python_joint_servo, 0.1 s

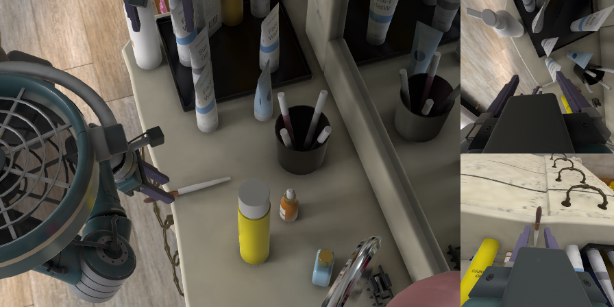R joints 57 30 -97 117 -152 85 94, 320 -80 33, 44 0 -90, 0 100 0, 30. L joints 92 25 -73 82 90 -106 128, 387 109 255, 2 -3 -100, 94 -33 2, 80. Torso joints 919. Camera 303 -716 1258, 11 48 -87, 96 -28 -3
right.servo_j([0.996, 0.528, -1.685, 2.050, -2.657, 1.482, 1.632])
right.gripper.move(0.030)
left.servo_j([1.612, 0.437, -1.282, 1.425, 1.568, -1.845, 2.227])
left.gripper.move(0.080)
torso.move(0.919)

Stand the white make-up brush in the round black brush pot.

right.servo_j([0.973, 0.525, -1.695, 2.000, -2.684, 1.433, 1.624])
